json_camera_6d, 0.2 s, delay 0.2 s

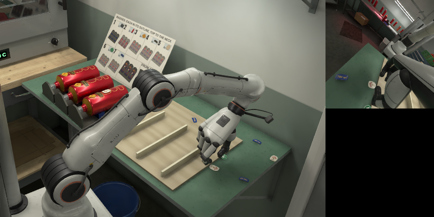R 185 187 1402, -15 79 59, -73 31 -61, 21, tips 24 36 155, 24 96 157, 9 62 106, -14 57 94, -31 55 85. Base. Camera 949, 7 -83 -55
{"arm": {"position": [0.185, 0.187, 1.402], "rotation": [0.665, 0.524, -0.532, -0.731, 0.312, -0.606], "gripper": 0.021, "thumb": [0.024, 0.036, 0.155], "index": [0.024, 0.096, 0.157], "middle": [0.009, 0.062, 0.106], "ring": [-0.014, 0.057, 0.094], "little": [-0.031, 0.055, 0.085]}, "base": [0.000, 0.000, 0.000]}

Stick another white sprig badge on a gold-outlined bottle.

{"arm": {"position": [0.185, 0.189, 1.404], "rotation": [0.665, 0.529, -0.527, -0.730, 0.314, -0.606], "gripper": 0.022, "thumb": [0.024, 0.036, 0.156], "index": [0.024, 0.096, 0.157], "middle": [0.009, 0.062, 0.105], "ring": [-0.014, 0.057, 0.094], "little": [-0.030, 0.056, 0.084]}, "base": [0.000, 0.000, 0.000]}
